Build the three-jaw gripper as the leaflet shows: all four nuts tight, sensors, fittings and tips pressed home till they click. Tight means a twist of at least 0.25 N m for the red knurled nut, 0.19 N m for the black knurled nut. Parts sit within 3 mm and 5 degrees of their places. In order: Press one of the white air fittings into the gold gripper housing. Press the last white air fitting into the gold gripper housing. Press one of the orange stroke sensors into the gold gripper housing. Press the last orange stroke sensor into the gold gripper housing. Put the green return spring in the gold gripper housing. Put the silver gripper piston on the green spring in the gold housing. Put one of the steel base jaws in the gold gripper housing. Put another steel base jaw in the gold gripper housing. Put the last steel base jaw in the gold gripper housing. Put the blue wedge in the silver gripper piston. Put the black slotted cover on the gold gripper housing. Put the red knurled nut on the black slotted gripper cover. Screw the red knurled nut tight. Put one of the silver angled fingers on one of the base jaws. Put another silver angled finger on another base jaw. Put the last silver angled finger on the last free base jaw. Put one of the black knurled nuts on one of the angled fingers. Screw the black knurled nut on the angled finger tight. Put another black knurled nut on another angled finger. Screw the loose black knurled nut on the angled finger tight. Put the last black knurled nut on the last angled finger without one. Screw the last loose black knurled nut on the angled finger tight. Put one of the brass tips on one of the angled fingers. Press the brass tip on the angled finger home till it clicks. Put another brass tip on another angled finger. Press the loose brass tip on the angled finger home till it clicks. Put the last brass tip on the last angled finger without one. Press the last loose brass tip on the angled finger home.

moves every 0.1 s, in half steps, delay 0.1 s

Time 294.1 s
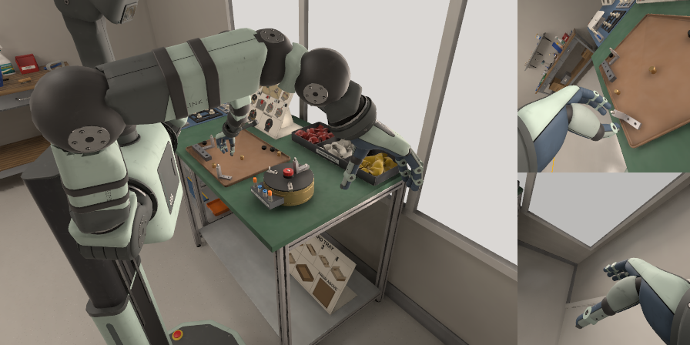C532 R541570356500600500600500505081t513490603i518589604m503589605r489590602e449525334 L458651535499600501574501432026t513480605i520442605m505442605r492466555e477543481

L449526519501460498500
L465532511501472498500
L479538506500484500500
L491532501
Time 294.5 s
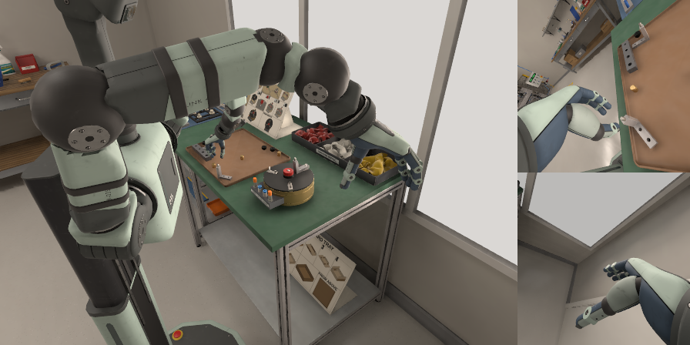C532 R541570356500600500600500505081t513490603i518589604m503589605r489590602e449525334 L447657539500600501591500458026t513480605i520441605m505442605r492466555e476548494

L498522499
L499510497500500500500
hold
hold
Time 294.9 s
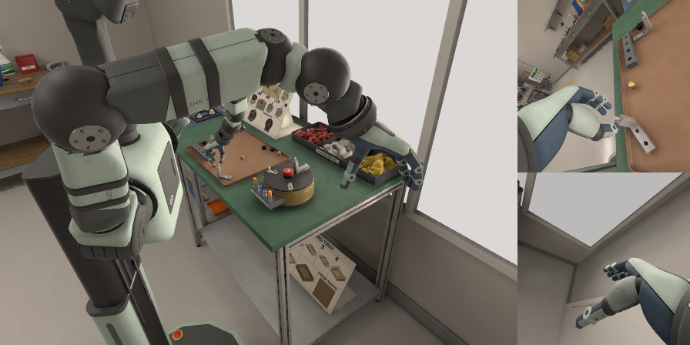C532 R541570356500600500600500505081t513490603i518589604m503589605r489590602e449525334 L446663540499600501592501460026t513480605i520441605m505442605r492466555e478552497

hold
L497504501
L499512502
L499520502501502498500
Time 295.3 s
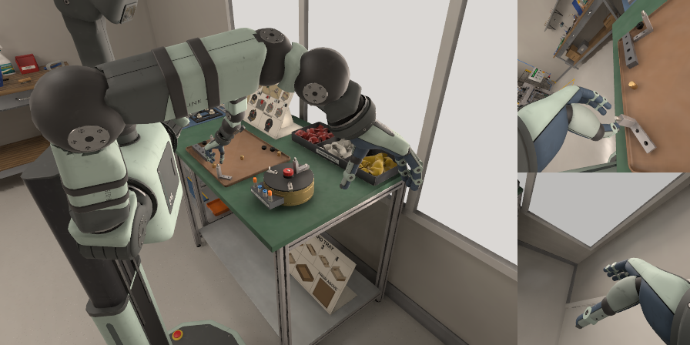C532 R541570356500600500600500505081t513490603i518589604m503589605r489590602e449525334 L445663540499600501592501460026t513480605i520441605m505442605r492466555e478553497

L497528501
L497530501
L498528499
L498522499
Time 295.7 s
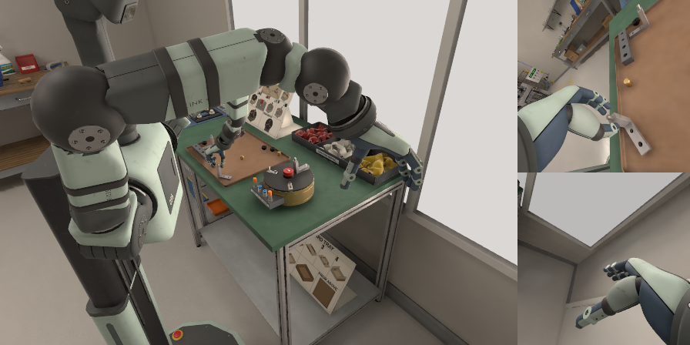C532 R541570356500600500600500505081t513490603i518589604m503589605r489590602e449525334 L446669540500600501591500460026t513480605i520441605m505442605r492466555e479558500

L496516499
hold
hold
hold
